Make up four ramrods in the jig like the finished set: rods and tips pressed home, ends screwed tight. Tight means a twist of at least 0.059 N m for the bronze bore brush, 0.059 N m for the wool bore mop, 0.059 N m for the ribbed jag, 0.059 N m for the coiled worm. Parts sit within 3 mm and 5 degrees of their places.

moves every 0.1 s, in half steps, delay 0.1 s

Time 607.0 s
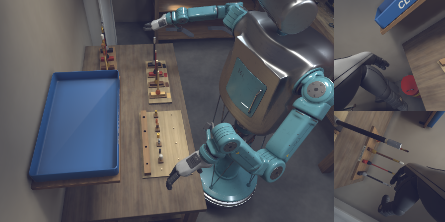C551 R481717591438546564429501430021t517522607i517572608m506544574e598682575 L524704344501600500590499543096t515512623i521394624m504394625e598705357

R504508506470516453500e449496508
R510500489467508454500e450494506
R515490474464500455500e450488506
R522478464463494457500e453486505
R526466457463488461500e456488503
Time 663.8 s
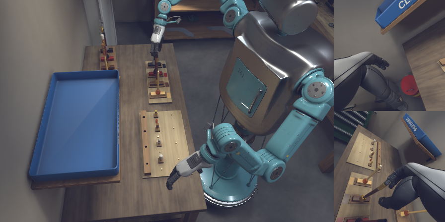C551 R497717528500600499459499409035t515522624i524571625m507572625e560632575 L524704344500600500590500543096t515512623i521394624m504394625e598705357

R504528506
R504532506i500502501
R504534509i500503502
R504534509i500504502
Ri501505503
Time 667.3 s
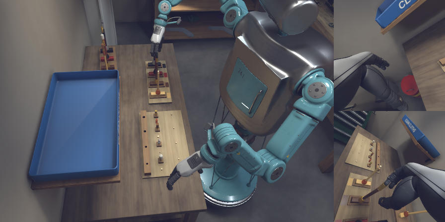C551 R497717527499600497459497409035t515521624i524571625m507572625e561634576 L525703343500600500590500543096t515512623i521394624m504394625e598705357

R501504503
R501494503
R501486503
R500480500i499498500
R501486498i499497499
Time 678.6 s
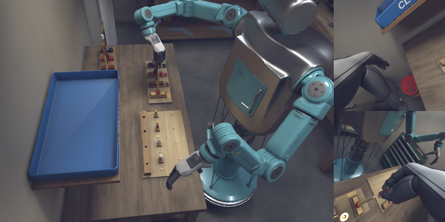C551 R499709500500600500556500417002t516537625i524554625m506552626e536670562 L524704344501600500590500543096t515512623i521394624m504394625e598705357

hold
R502516501494500504500
R501532503487500504500
R501536503489500504500
R500532500
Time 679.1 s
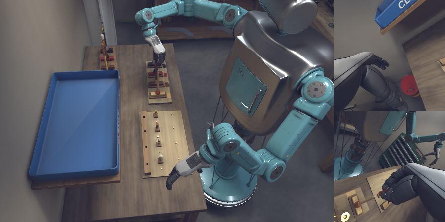C551 R499712500498600496556497417002t515536624i524554625m507552626e538670564 L524704344501600500590500543096t515512623i521394624m504394625e598705357

R500524500
R500514500
R500508500
R500508500
R500506500
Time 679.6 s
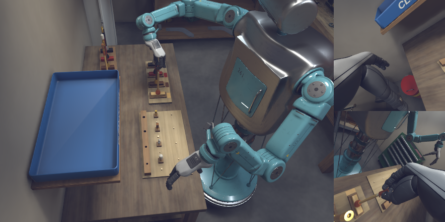C551 R499718500497600494556496417002t515536624i524554625m507552626e539671564 L524704344501600500590500543096t515512623i521394624m504394625e598705357

R500506500
R500504500
R500504500t501508497
R500504500
hold
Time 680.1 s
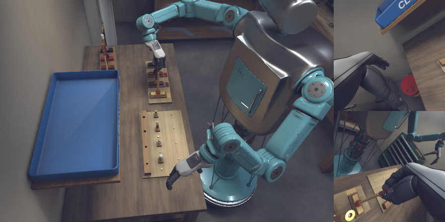C551 R499719500497600494556496417002t515536624i524554625m507552626e539672564 L524703344501600500590500543096t515512623i521394624m504394625e598705357

Rt501509497i499496499
Rt501511497m499495498
R500502500500506500500i499495499
R500502500500534500500
R500504500500564500500i498494498m500494497
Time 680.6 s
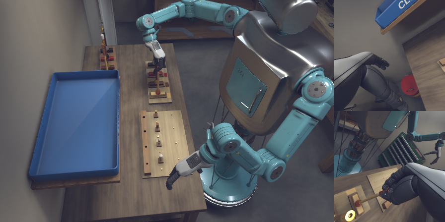C551 R499719500497600494554496416001t515537624i524554625m506552626e539671564 L524704344501600500590500543096t515512623i521394624m504394625e598705357

R502504501500580500500
R500504500500582500500
R500506500500580500500e525392513
R499506502500578500500
R499504502499564502500e505422489
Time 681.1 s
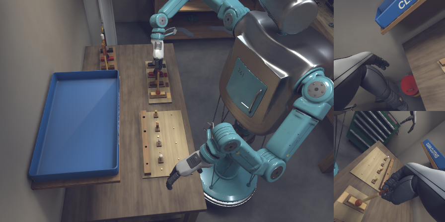C551 R499720500494600498491497400001t515537624i524554625m507552625e548646572 L524703344501600500590500543096t515512623i521394624m504394625e598705357

R500504500497546501500
R501504498498536499500e490450479
R504506497498534499500e500484496
R503504499498532499500
R499504502500522500500
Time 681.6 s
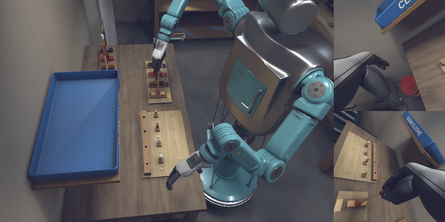C551 R499720500493600500449497414001t515536624i524553625m507552625e548632570 L524704344501600500590499543096t515512623i521394624m504394625e598705357

hold
hold
hold
R500504500500488500500t502513496
R500504500500476500500i499494497
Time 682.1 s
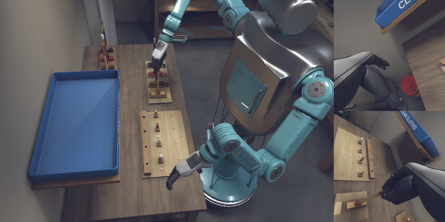C551 R499720500493600501441496419001t515536624i524553625m507552625e549635571 L524704344501600500590500543096t515512623i521394624m504394625e598705357

R497504501500472500500e479468476
R496504503500468500500i498493497
R496504503500460500500
R501504498498452499500e511592528
R502504496500448500500
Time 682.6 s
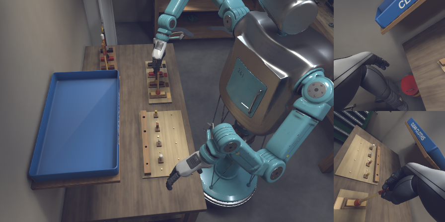C551 R498720500493600499465497406001t516537624i524554625m507551625e548636571 L524704344501600500590500543096t515512623i521394624m504394625e598705357

R500504496501438498500
R501504498501420498500
R500504500500402500500
R500506500500396500500e448628443
R500506500501396498500
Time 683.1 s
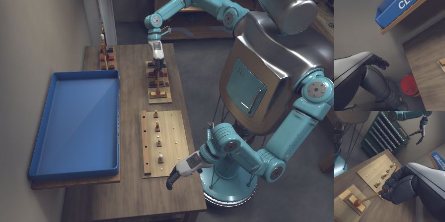C551 R498720500495600495530496405001t517537624i524554625m507551625e543663570 L524703344501600500590500543096t515512623i521394624m504394625e598705357

R501506498503400499500e437562421
R501506498503438499500
R500504500500512500500
R501504503500572500500
R502504505500598500500
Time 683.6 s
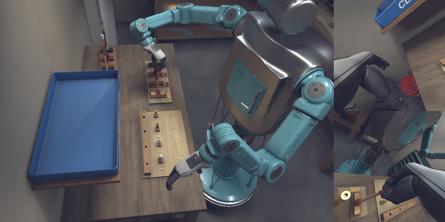C551 R498720499499600493576496435001t517537624i524555625m507551625e534676558 L524704343501600500590499543096t515512623i521394624m504394625e598705357

R499504502500604500500
R498504499500604500500
R500504500500598500500
R499504502500586500500e524398510
R500502500498566499500
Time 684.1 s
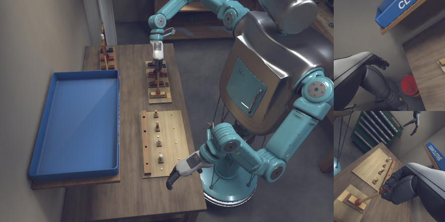C551 R498720500494600498495498400001t515537624i524554625m507551625e547649572 L524703344501600500590500543096t515512623i521394624m504394625e598705357

R501502498496536500500
hold
hold
Rt501512496i499494498m499496498
R501502503t500505498i499497499m500498499
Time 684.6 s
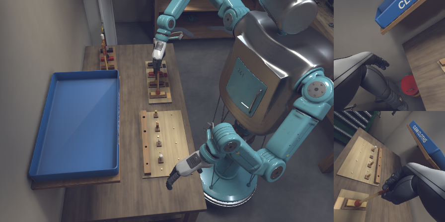C551 R498720500493600498466496406001t515537624i524554625m507552625e549640572 L524704344501600500590500543096t515512623i521394624m504394625e598705357

Rt500499500i500501500m501500500
Rm500501500
Rt501499500i500502500m500502500
R500500500t500498500i500503500m500502500
R500498500t500496500i500504500m500504500
R500492500t500490500i500511500m500514499
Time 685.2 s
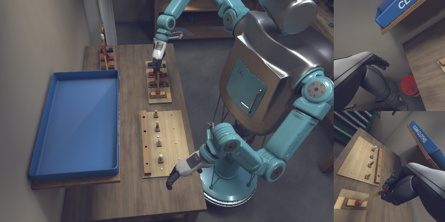C551 R499720500493600498466496406006t515534624i524556625m507554626e549640572 L524704344501600500590500543096t515512623i521394624m504394625e598705357

R500486500502506496500t500487500i500515500m499518499
R499480502501512494500t500491500i500512500m500514500
R502474510502516492500
R504472520503516490500m500501500
R504482527501510494500
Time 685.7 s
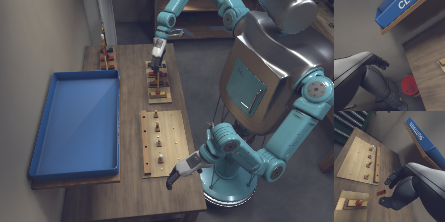C551 R499716501497600500459498409035t515522624i524571625m507572625e550635572 L524704344501600500590500543096t515512623i521394624m504394625e598705357

R505494530
R504500520
hold
hold
R500500500
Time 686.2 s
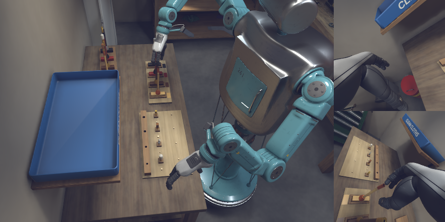C551 R500714507500600500455500411036t515521624i524572625m507572625e554631572 L524704344501600500590500543096t515512623i521394624m504394625e598705357

hold
R499502502
R499506502
R500510500
R500510500
R500510500
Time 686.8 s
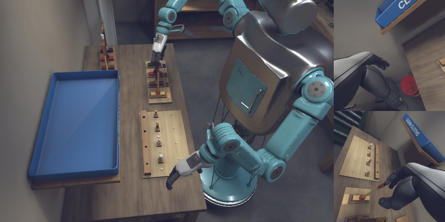C551 R500715507500600500455500411036t515521624i524572625m507572625e553631572 L524704344501600500590500543096t515512623i521394624m504394625e598705357

R502510501
R501512503
R503514504
R503518504i500501501
R502520505
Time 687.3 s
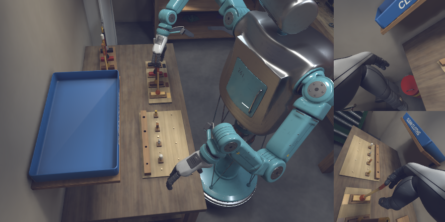C551 R500717507499600499455499411035t515521624i524571625m507572625e553632573 L524703344500600500590500543096t515512623i521394624m504394625e598705357

R501524507i500502501
R503528508i500504502
R504530511i500505502
R504534511i500506502
Ri500508502
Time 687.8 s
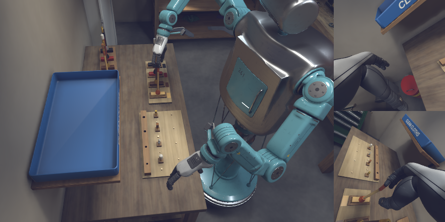C551 R500717506498600498455497411034t515521624i524567624m507572625e553633573 L525703344500600500590500543096t515512623i521394624m504394625e598705357

R503536513507500495500i500509503
Ri501510503
Ri501511503
Ri501511504
Ri500512504
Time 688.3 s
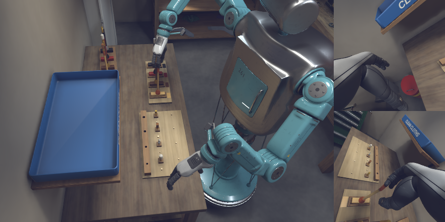C551 R500717505498600497455496411034t515521624i524568624m507572625e553634573 L525704344500600500590500543096t515512623i521394624m504394625e598705357

hold
R503538517i500510502
hold
hold
hold
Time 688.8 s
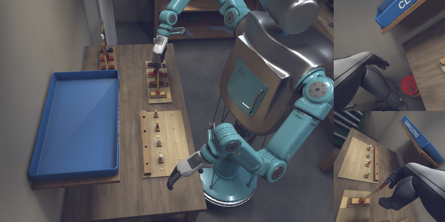C551 R500717505498600496455495411038t515521624i525576626m507572625e553634573 L525703344500600500590500543096t515512623i521394624m504394625e598705357

Ri499502501
Ri498499501
Ri497497500
Ri497495500
Ri497493500
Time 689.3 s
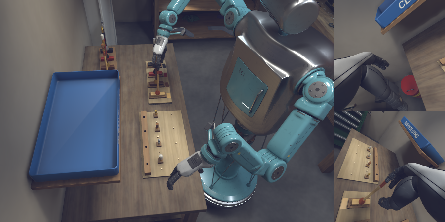C551 R500717505498600495455494411040t515521624i526580626m507572625e553634573 L525703344500600500590500543096t515512623i521394624m504394625e598705357

R500536518i497493500
R502536514i498496501
R503536513
R503536513i500505502
R506534514i501509503
